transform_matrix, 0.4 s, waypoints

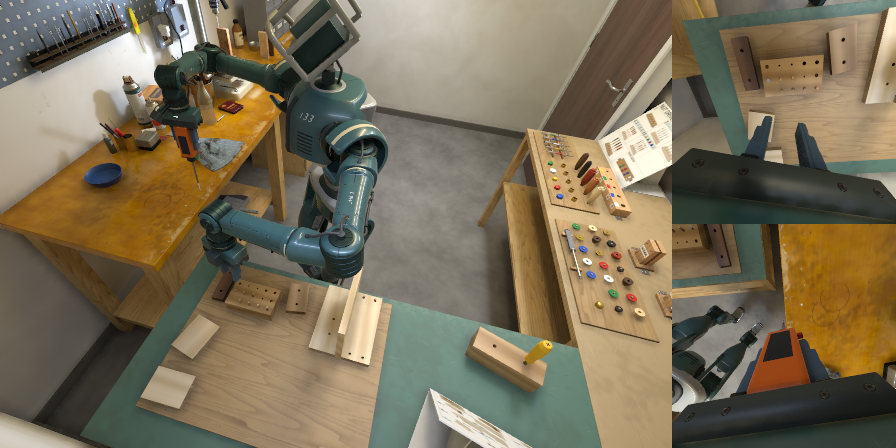R 433 -168 351, 5 4 -100, 83 -56 2, 42. L 436 266 222, 5 4 -100, -50 86 1, 33. Base. Camera 443 821 978, -34 -58 -74, -89 45 5
right matrix: 0.553 0.832 0.047 0.433 0.831 -0.555 0.037 -0.168 0.057 0.019 -0.998 0.351; gripper: 0.042
left matrix: -0.862 -0.505 0.045 0.436 -0.503 0.863 0.037 0.266 -0.058 0.009 -0.998 0.222; gripper: 0.033
base: 0.000 0.000 0.000

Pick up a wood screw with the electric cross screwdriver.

right matrix: 0.747 0.592 0.302 0.476 0.585 -0.801 0.125 -0.262 0.316 0.083 -0.945 0.359; gripper: 0.032
left matrix: -0.822 -0.535 0.194 0.504 -0.518 0.845 0.137 0.277 -0.237 0.012 -0.971 0.150; gripper: 0.087
